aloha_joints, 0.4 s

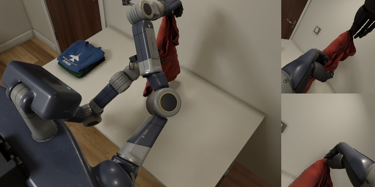R joints -16 111 -59 39 27 -75 42, 680 100 1323, 56 4 -83, 82 7 56, 0, tips 15 40 126, 22 52 126, 5 52 126, -13 47 122, -27 49 109. L joints -6 44 -26 108 -30 -77 107, 604 66 1165, 86 -47 -21, -50 -86 -13, 29, tips 15 -25 124, 21 -69 125, 4 -68 125, -13 -68 122, -28 -70 109. Torso joints 534. Base. Camera -44 -444 1897, 46 45 -77, 70 -71 0
[-0.102, 0.763, -0.446, 1.892, -0.529, -1.349, 1.866, 0.30, 0.015, -0.025, 0.124, 0.021, -0.069, 0.125, 0.004, -0.068, 0.125, -0.013, -0.068, 0.122, -0.028, -0.070, 0.109, -0.285, 1.941, -1.024, 0.683, 0.475, -1.300, 0.739, 0.00, 0.015, 0.040, 0.126, 0.022, 0.052, 0.126, 0.005, 0.052, 0.126, -0.013, 0.047, 0.122, -0.027, 0.049, 0.109, 0.534, 0.000, 0.000, 0.000]

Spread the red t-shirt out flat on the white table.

[-0.102, 0.763, -0.446, 1.892, -0.529, -1.349, 1.866, 0.18, 0.015, -0.029, 0.124, 0.021, -0.062, 0.125, 0.004, -0.060, 0.125, -0.013, -0.060, 0.122, -0.028, -0.062, 0.109, -0.286, 1.942, -1.024, 0.683, 0.475, -1.301, 0.739, 0.00, 0.020, 0.080, 0.105, 0.018, 0.029, 0.115, 0.005, 0.041, 0.120, -0.013, 0.047, 0.122, -0.027, 0.050, 0.109, 0.534, 0.000, 0.000, 0.000]
